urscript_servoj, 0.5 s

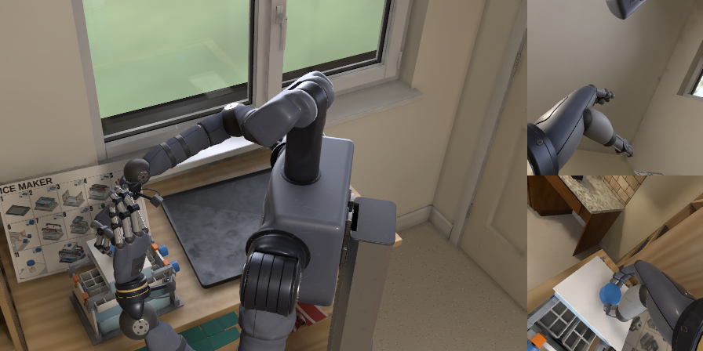R joints 58 47 -78 94 -104 44 166, 545 -148 237, 0 0 -100, 56 83 0, 39, tips 15 19 124, 24 73 125, 6 73 125, -10 42 56, -22 42 51. L joints 1 14 7 138 -26 30 51, 392 167 689, 73 -49 47, 56 4 -83, 96, tips 15 12 123, 21 -106 124, 4 -106 125, -13 -107 122, -28 -104 102. Torso joints 914. Base. Camera -29 1012 1532, 12 -76 -64, -98 -18 3
servoj([1.0195, 0.8132, -1.3579, 1.6326, -1.8095, 0.7689, 2.9041]) # right
rq_move(152) # right
set_thumb([0.015, 0.019, 0.124]) # right
set_index([0.024, 0.073, 0.125]) # right
set_middle([0.006, 0.073, 0.125]) # right
set_ring([-0.010, 0.042, 0.056]) # right
set_little([-0.022, 0.042, 0.051]) # right
servoj([0.0193, 0.2488, 0.1176, 2.4036, -0.4515, 0.5300, 0.8854]) # left
rq_move(0) # left
set_thumb([0.015, 0.012, 0.123]) # left
set_index([0.021, -0.106, 0.124]) # left
set_middle([0.004, -0.106, 0.125]) # left
set_ring([-0.013, -0.107, 0.122]) # left
set_little([-0.028, -0.104, 0.102]) # left
set_torso([0.914])
set_base([0.000, 0.000, 0.0000])

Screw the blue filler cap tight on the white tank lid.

servoj([1.0192, 0.8151, -1.3584, 1.6354, -1.8112, 0.7680, 2.9052]) # right
rq_move(141) # right
set_thumb([0.015, 0.016, 0.125]) # right
set_index([0.024, 0.075, 0.125]) # right
set_middle([0.006, 0.075, 0.125]) # right
set_ring([-0.011, 0.042, 0.057]) # right
set_little([-0.021, 0.041, 0.051]) # right
servoj([0.0194, 0.2490, 0.1168, 2.4041, -0.4522, 0.5288, 0.8853]) # left
set_base([0.000, 0.000, -0.0001])
